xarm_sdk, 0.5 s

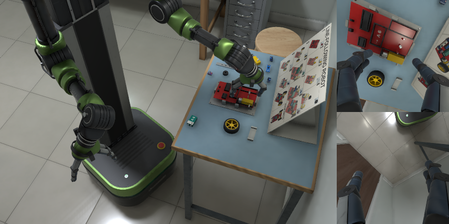R 395 -360 981, 0 0 -100, 17 99 0, 126, tips 0 -75 146, 12 74 147, -12 74 147. L 535 310 888, -9 6 -99, 77 64 -4, 88, tips 0 51 145, 12 -49 146, -12 -59 147. Base. Camera 1031 -566 2059, -45 40 -80, 71 71 -5
right.set_servo_cartesian([395.0, -359.7, 980.7, -179.9, 0.0, 170.2])
right.set_gripper_position(850)
right.move_thumb(0.0, -74.9, 145.6)
right.move_index(11.5, 73.7, 146.7)
right.move_middle(-11.5, 73.7, 146.7)
left.set_servo_cartesian([535.0, 309.8, 888.1, -177.9, -5.8, 129.3])
left.set_gripper_position(592)
left.move_thumb(0.0, 50.9, 145.4)
left.move_index(11.5, -49.4, 146.4)
left.move_middle(-11.5, -58.6, 146.8)
base.move(0.0, 0.0, 0.0)

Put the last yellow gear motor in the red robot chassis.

right.set_servo_cartesian([394.7, -359.1, 981.0, -179.9, 0.0, 170.2])
right.move_thumb(0.0, -74.8, 145.6)
right.move_index(11.5, 73.6, 146.8)
right.move_middle(-11.5, 73.6, 146.8)
left.set_servo_cartesian([510.6, 364.0, 921.1, -168.0, 17.5, 159.4])
left.set_gripper_position(556)
left.move_thumb(0.0, 50.7, 145.5)
left.move_index(11.5, -49.5, 146.5)
left.move_middle(-11.5, -49.0, 147.0)
